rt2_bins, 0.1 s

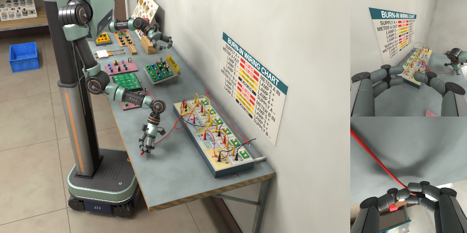R 405 -405 24, -24 -53 -81, 65 -71 27, 0, tips 0 -6 128, 12 6 129, -12 0 127. L 421 147 324, 77 -54 -32, -58 -82 0, 18, tips 0 18 129, 12 -17 131, -12 -17 130. Base. Camera 799 -1676 1197, -15 80 -59, 98 18 0

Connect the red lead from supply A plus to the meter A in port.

0 128 128 135 128 128 128 254 128 128 128 128 128 128 128 128 128 128 128 128 128 128 128 218 128 128 128 128 128 128 128 128 128 128 128 128
